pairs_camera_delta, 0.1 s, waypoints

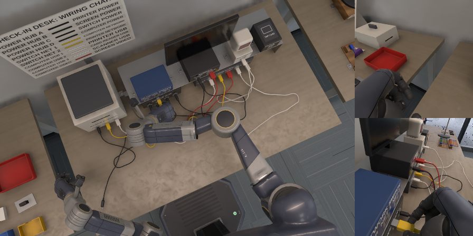R -67 -54 1132, -14 -27 95, 94 -35 4, 3, tips 16 33 124, 17 57 125, 7 45 62, -10 43 55, -22 42 50. L -411 227 1097, 10 -28 96, 98 22 -3, 13, tips 17 -27 107, 17 -67 108, 6 -43 74, -10 -41 66, -21 -39 60. Base. Camera 1996, 0 -19 -98

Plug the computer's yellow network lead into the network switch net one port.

R: position x=-3 y=-7 z=+1 rotation rx=+0.1 ry=+0.0 rz=+0.0 grip=-3 thumb thumb_x=+2 thumb_y=+16 thumb_z=-5 index index_x=+2 index_y=-15 index_z=-6 middle middle_x=+0 middle_y=+0 middle_z=+0 ring ring_x=+0 ring_y=+0 ring_z=+0 little little_x=+0 little_y=+0 little_z=+0 | L: position x=+0 y=+0 z=+0 rotation rx=+0.0 ry=+0.2 rz=-0.7 grip=+1 thumb thumb_x=+0 thumb_y=+0 thumb_z=+1 index index_x=+0 index_y=-1 index_z=+0 middle middle_x=+0 middle_y=+0 middle_z=-1 ring ring_x=+0 ring_y=+0 ring_z=-1 little little_x=+0 little_y=+0 little_z=-1 | base forward=+0 left=+0 turn_left=+0.0
